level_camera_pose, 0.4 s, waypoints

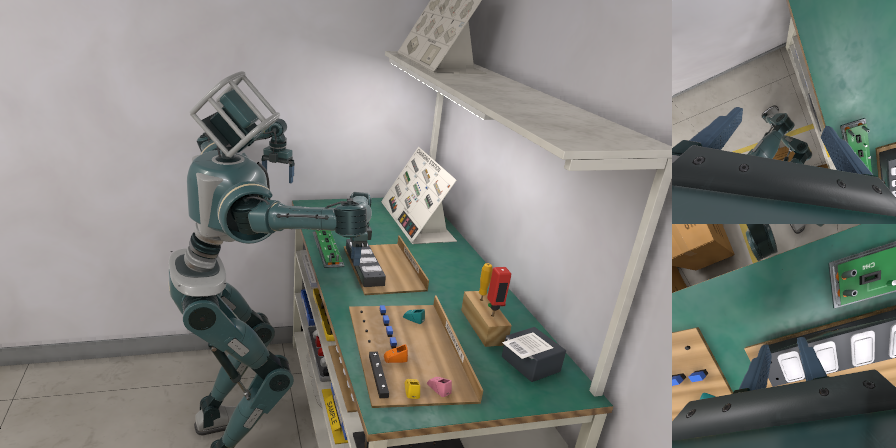R 111 906 1677, -1 100 1, -13 -1 99, 38. L -197 814 2173, 1 100 0, 91 -1 -41, 110. Base. Camera 997, 2 42 91, 100 -5 0
R528727669499600501487499599038 L451704793501600500591499459110 B500500500

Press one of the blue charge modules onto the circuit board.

R543727632500600500490500600038
